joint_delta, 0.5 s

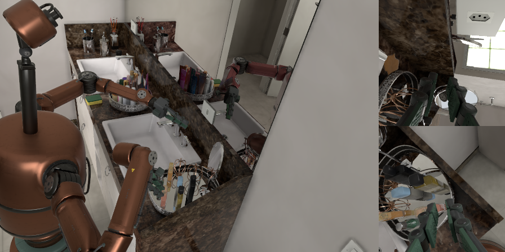R joints -30 87 82 128 -82 104 73, 357 -451 1082, 47 -14 -87, -65 -72 -24, 16. L joints 91 44 -75 84 -40 13 30, 709 -178 1094, 35 -91 -21, -10 -26 96, 20. Torso joints 278. Camera -123 -1010 1982, 58 55 -61, 75 -64 13

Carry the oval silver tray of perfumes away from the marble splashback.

R465574443484443498520499 L663401366387346614359500
